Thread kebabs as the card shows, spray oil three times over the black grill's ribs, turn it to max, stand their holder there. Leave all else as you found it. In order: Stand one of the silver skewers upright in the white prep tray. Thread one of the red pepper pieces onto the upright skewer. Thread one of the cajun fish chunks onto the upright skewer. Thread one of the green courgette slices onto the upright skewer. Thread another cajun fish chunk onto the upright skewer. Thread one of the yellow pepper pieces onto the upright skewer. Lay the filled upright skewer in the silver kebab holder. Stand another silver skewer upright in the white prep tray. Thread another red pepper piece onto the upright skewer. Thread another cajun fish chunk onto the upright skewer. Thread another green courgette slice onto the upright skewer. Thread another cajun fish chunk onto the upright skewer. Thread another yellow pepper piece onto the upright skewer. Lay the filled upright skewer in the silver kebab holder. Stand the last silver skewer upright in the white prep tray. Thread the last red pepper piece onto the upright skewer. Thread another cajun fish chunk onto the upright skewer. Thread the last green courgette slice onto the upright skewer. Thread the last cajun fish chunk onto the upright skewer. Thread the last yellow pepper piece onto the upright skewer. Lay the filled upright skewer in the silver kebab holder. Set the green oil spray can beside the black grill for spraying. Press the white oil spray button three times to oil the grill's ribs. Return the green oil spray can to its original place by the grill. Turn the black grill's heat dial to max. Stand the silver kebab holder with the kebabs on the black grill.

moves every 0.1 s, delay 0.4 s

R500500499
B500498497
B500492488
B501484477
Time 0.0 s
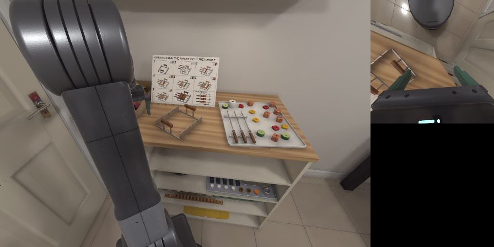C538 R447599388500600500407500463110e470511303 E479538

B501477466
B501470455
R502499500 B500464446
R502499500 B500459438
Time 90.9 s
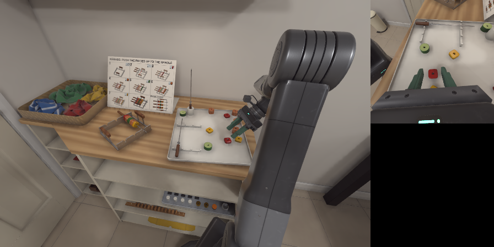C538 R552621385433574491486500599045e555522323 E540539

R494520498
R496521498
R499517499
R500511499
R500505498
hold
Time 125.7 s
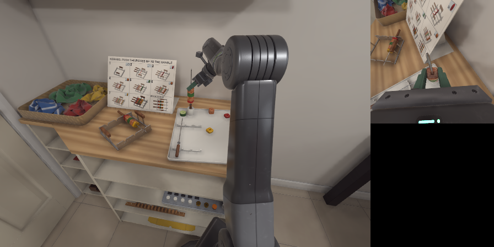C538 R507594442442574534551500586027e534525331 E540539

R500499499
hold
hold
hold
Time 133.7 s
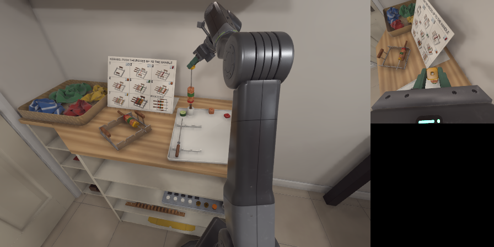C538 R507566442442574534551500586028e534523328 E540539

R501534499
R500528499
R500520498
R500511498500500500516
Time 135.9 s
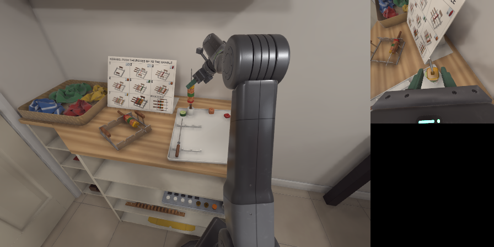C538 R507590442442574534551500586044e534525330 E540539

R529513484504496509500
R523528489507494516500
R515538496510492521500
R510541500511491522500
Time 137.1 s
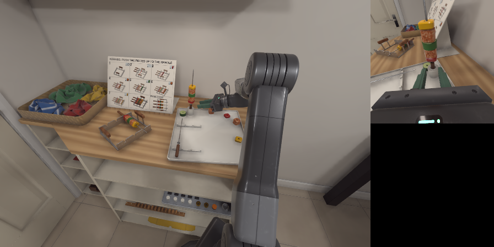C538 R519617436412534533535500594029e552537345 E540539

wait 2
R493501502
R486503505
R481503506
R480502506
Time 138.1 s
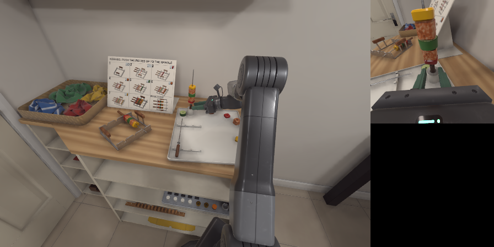C538 R511621440412535533535500594029e549540348 E540539

hold
R501498499500500500470
hold
R500499499
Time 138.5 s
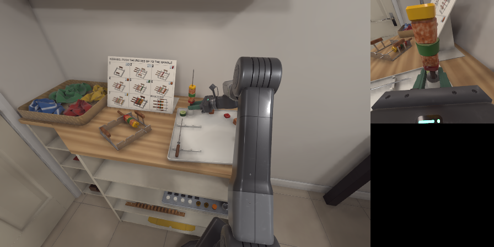C538 R507621441412535533535500594029e547540350 E540539

hold
hold
hold
hold
hold
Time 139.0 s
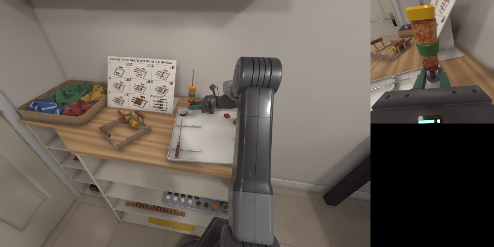C538 R507621441412535533535500594023e547540350 E540539

R500489498500499501500
R500478497
R500470497
R497470497500498498500
R489477495499492493500
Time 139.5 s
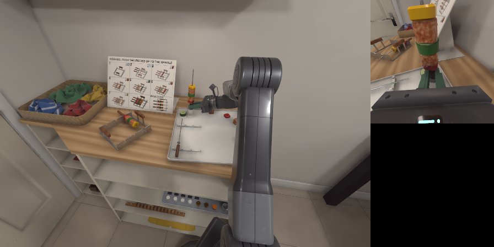C538 R507621441412535533535500594013e547540349 E540539

R479489492499486486500
R471499490499479480500
R467503488499474476500
R465504487500472473500
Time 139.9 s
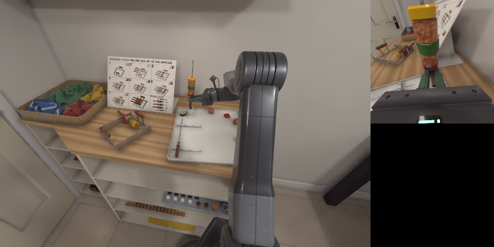C538 R506609441412537530532499595013e545536345 E540539

R464504487502472473500
R463504488506471475500
R463504490508470476500
R463502491510469478500
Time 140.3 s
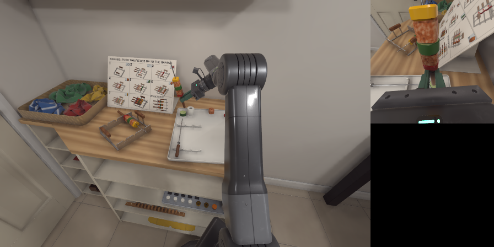C538 R493610436423564500497496600013e535538347 E540539

R462502491512469480500
R461502492515468483500
R459501494516467485500
R457500495517467488500
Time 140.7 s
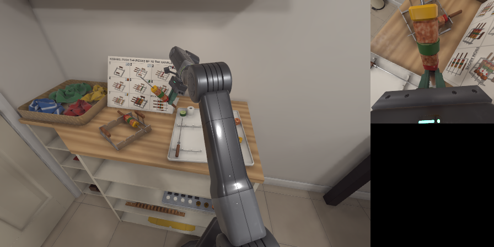C538 R477612432459589481452497588013e517545351 E540539

R455500495517466491500
R454500494517465494500
R452500495517465497500
R450499495515464499500
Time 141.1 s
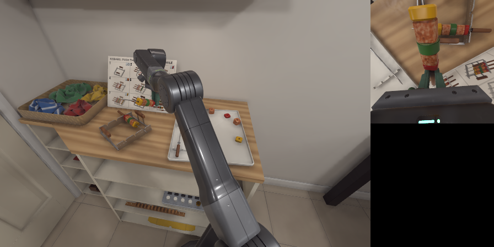C538 R459613430491599491415498553013e498550348 E540539

R448499494513463501500
R447500493511464502500
R449499493509465503500
R453499493506467504500
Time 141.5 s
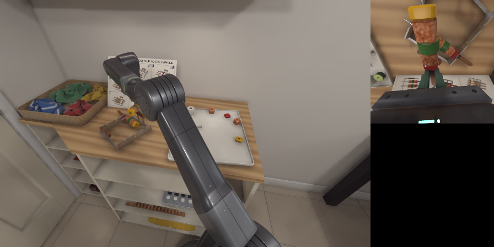C538 R438613428498599515400498500013e486549339 E540539

R461501493504472503500
R475507491502480502500
R488513491501487502500
R499512492501493501500
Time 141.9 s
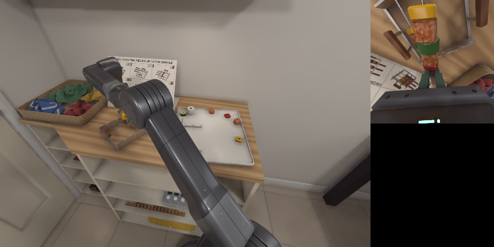C538 R415613425484595526415500447013e478551334 E540539

R504509494
R504505496
hold
hold
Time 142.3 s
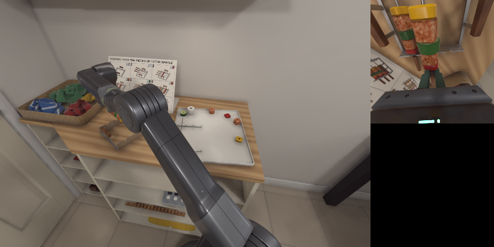C538 R405617422475594523433500426013e475553334 E540539

hold
hold
hold
hold
R502499501
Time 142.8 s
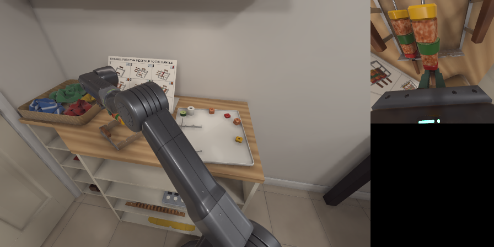C538 R406619421475594523433500426013e476552333 E540539

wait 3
R501508499
R501516500
R501518500
R502515500
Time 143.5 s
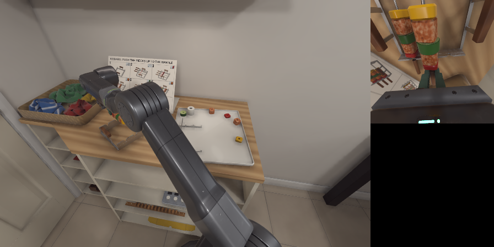C538 R406619421475594523433500426013e476552333 E540539

R502511499
R501508499
R501506499
R501505499499500500515
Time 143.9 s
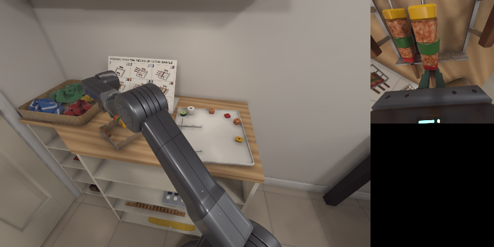C538 R406625421475594523433500426013e475553334 E540539

R501502499499500500513
R501500500
hold
hold
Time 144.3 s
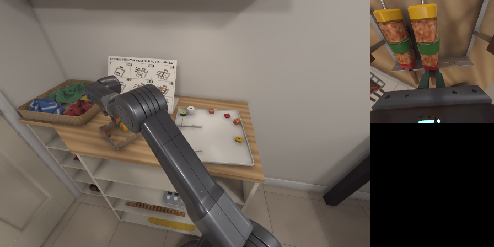C538 R406630421475594523433500426013e475554334 E540539

hold
hold
hold
hold
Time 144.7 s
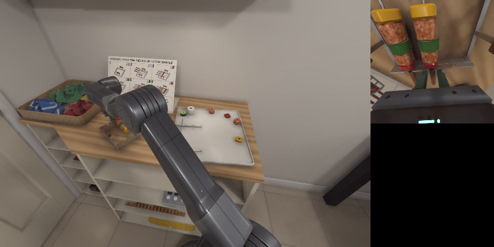C538 R406631421474594523433500426026e474555334 E540539

hold
hold
hold
hold
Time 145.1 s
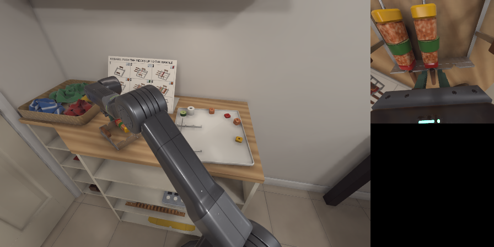C538 R406631421475594522433500426026e474555334 E540539

hold
hold
hold
hold
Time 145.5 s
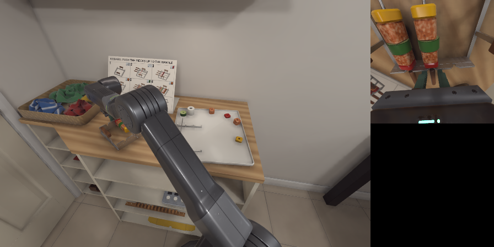C538 R406631421475594522433500426026e474555334 E540539

hold
hold
hold
hold
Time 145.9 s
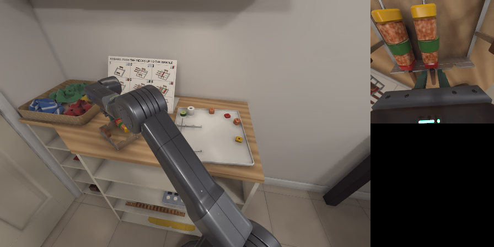C538 R406631421475594522433500426026e474555334 E540539

hold
hold
hold
hold
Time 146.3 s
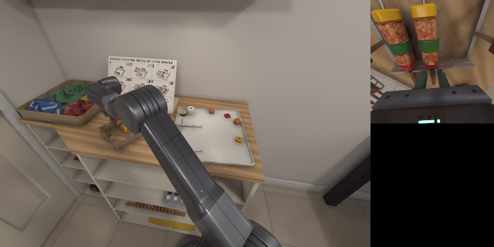C538 R406631421475594522433500426026e474555334 E540539

hold
hold
hold
hold
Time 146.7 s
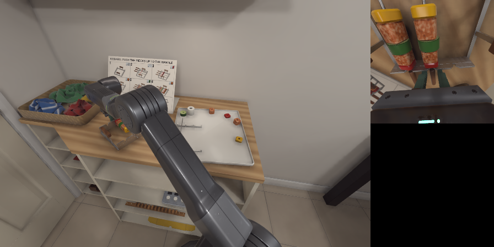C538 R406631421475594522433500426026e474555334 E540539

hold
hold
hold
hold
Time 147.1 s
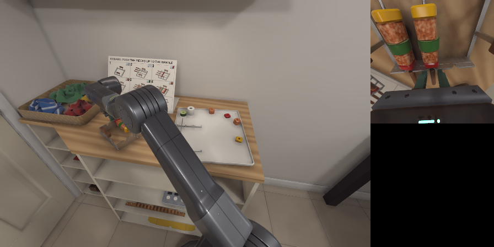C538 R406631421475594522433500426026e474555334 E540539

hold
hold
hold
hold
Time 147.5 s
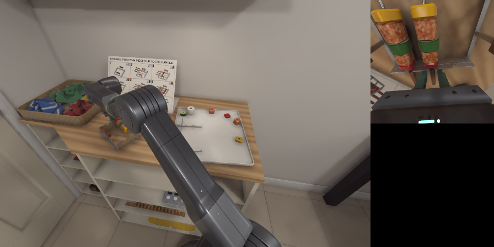C538 R406631421475594522433500426026e474555334 E540539

hold
hold
hold
hold
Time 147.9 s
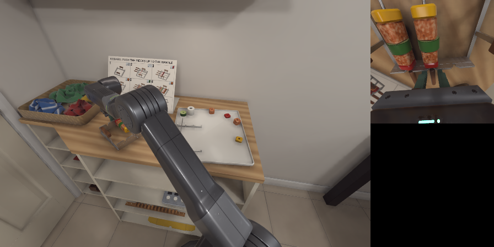C538 R406631421475594522433500426026e474555334 E540539

hold
hold
hold
hold
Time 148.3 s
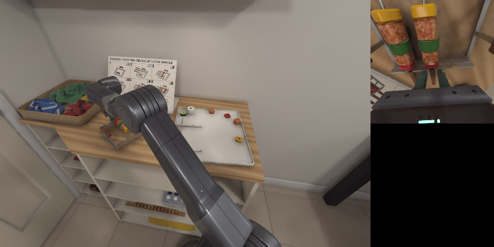C538 R406631421475594522433500426026e474555334 E540539

hold
hold
hold
hold
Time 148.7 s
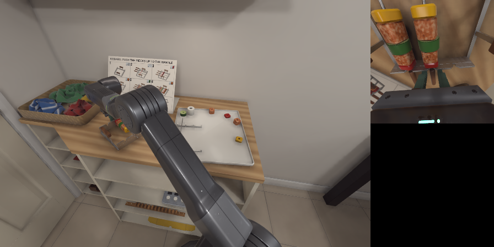C538 R406631421475594522433500426026e474555334 E540539

hold
hold
hold
hold
